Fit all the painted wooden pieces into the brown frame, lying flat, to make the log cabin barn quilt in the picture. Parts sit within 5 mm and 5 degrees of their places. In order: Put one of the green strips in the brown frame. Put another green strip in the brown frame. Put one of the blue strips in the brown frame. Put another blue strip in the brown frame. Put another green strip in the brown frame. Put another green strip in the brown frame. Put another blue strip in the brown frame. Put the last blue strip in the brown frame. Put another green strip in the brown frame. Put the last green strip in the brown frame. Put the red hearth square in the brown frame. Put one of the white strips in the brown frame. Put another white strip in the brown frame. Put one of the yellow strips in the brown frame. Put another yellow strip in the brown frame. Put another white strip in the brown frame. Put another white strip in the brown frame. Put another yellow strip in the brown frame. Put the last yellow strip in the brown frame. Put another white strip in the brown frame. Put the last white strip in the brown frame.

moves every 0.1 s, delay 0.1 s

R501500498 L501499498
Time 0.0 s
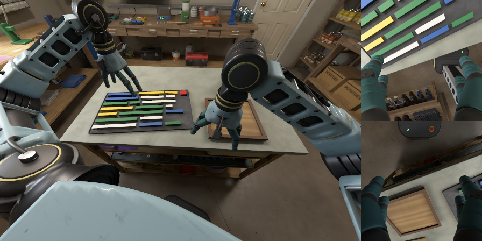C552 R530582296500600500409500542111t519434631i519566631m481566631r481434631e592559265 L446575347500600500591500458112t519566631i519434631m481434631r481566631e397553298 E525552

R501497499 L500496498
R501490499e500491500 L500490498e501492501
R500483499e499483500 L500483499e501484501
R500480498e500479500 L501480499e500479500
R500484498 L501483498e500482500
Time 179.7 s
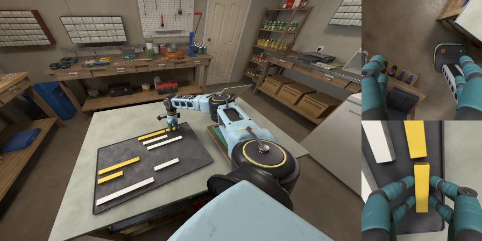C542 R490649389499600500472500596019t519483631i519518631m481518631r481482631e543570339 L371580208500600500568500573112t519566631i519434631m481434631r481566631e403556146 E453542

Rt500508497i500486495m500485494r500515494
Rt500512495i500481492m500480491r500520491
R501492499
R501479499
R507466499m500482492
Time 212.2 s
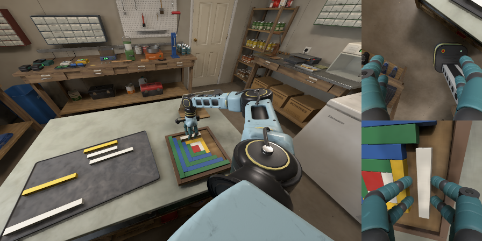C542 R519643368506597478471522593027t519478630i519522631m481522631r481478631e570562333 L371579208500600500568500573112t519566631i519434631m481434631r481566631e403556146 E453542

R499500488
hold
hold
hold
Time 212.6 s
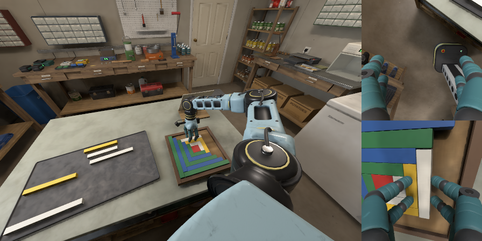C542 R519643364506597478472522593027t519478630i519522631m481522631r481478631e572561332 L370579208500600500568500573112t519566631i519434631m481434631r481566631e402556146 E453542

hold
hold
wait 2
R500500499
hold
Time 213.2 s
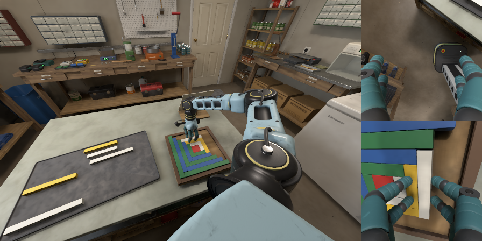C542 R519643364506597478472523593027t519478630i519522631m481522631r481478631e572561332 L371579208500600500568500573112t519566631i519434631m481434631r481566631e403556146 E453542

hold
R500492500
R499485502
R499478502
R500477501
R501483500
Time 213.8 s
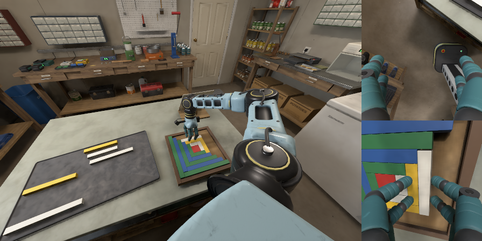C542 R519640364506597478472522593027t519478630i519522631m481522631r481478631e573561332 L371579208500600500568500573112t519566631i519434631m481434631r481566631e403556146 E453542

hold
hold
hold
hold
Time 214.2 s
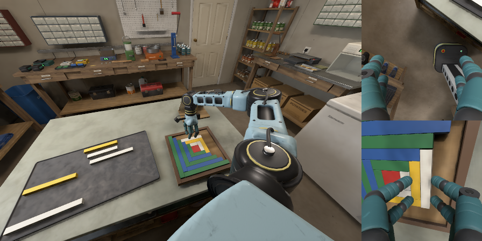C542 R519635364506597478472523593027t519478630i519522631m481522631r481478631e574560331 L371579208500600500568500573112t519566631i519434631m481434631r481566631e403556146 E453542

R500499499 B502503503
B508511510
B516523521
B524534532
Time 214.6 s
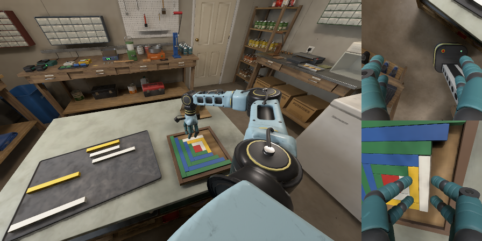C542 R518636364505597478471523593027t519478630i519522631m481522631r481478631e573560331 L370578208500600500568501573112t519566631i519434631m481434631r481566631e401557147 E453542

B530544541
B534550546
B535552548
B534551547
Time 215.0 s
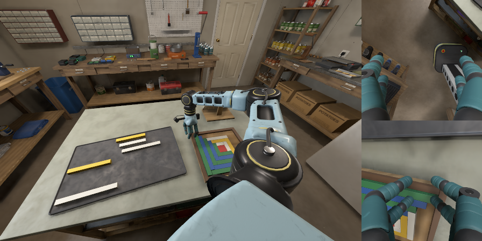C542 R518635364506597478472523593027t519478630i519522631m481522631r481478631e579560330 L370580208500600500568500573112t519566631i519434631m481434631r481566631e405556148 E453542

B531546543
B526537535
B519526525
B510514514
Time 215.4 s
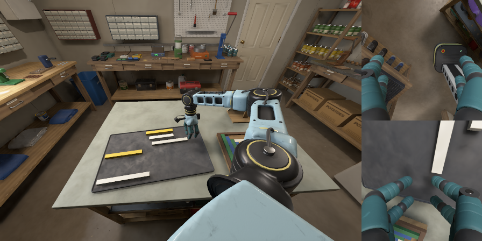C542 R519635364507597478472523593027t519478630i519522631m481522631r481478631e578560331 L371580208501600500568499573112t519566631i519434631m481434631r481566631e406556148 E453542

hold
hold
hold
hold
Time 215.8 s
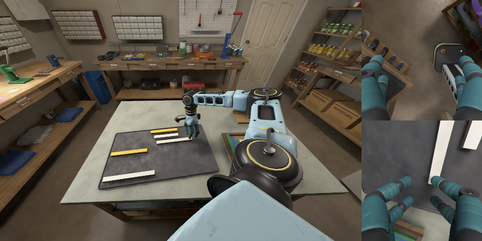C542 R519635364506597478472523593027t519478630i519522631m481522631r481478631e573560331 L371579208500600500568500573112t519566631i519434631m481434631r481566631e402556146 E453542

hold
hold
hold
hold
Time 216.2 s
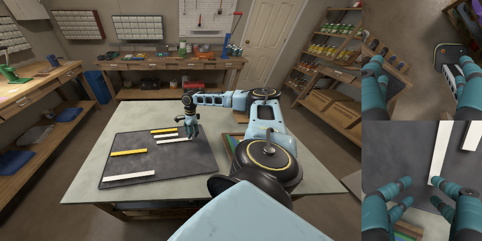C542 R519635364506597478472523593027t519478630i519522631m481522631r481478631e574560331 L371579208500600500568500573112t519566631i519434631m481434631r481566631e403556146 E453542

hold
hold
hold
hold
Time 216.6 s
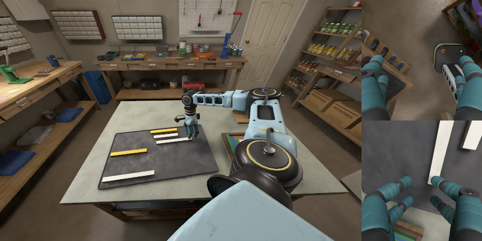C542 R518635364506597478472523593027t519478630i519522631m481522631r481478631e573560331 L370579208500600500568500573112t519566631i519434631m481434631r481566631e402556146 E453542

hold
R488499504503502501500
R474499509507504501500
R457498516511507502500
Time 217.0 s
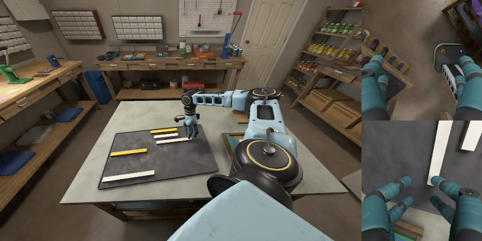C542 R517635365506598479472521594027t519478630i519522631m481522631r481478631e573560331 L371579208500600500568500573112t519566631i519434631m481434631r481566631e402556146 E453542

R445499521513508502500
R440501523515509503500
R441506521515509504500
R456515515511507503500
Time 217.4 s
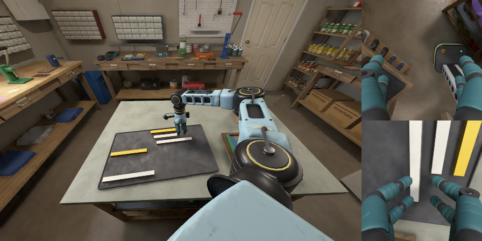C542 R501636372503600492480509598027t519478630i519522631m481522631r481478631e564561336 L371579208500600500568500573112t519566631i519434631m481434631r481566631e403556146 E453542

R474522509507504503500
R489520504504502502500
hold
hold
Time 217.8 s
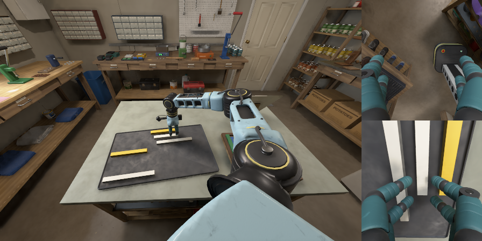C542 R492641375500600499485501599027t519478630i519522631m481522631r481478631e555564338 L371579208500600500568500573112t519566631i519434631m481434631r481566631e403556146 E453542

hold
hold
hold
R501506499
R501512499
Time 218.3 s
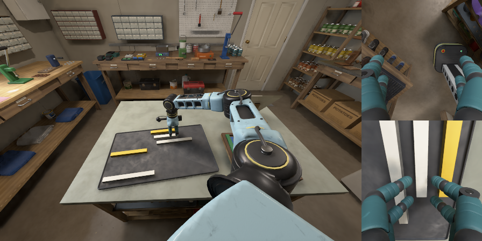C542 R492642375500600500485500599027t519478630i519522631m481522631r481478631e555565338 L371579208500600500568500573112t519566631i519434631m481434631r481566631e403556146 E453542

R500517498e493504501
R500518499e493502501
R500513499500500500500e494501501
hold
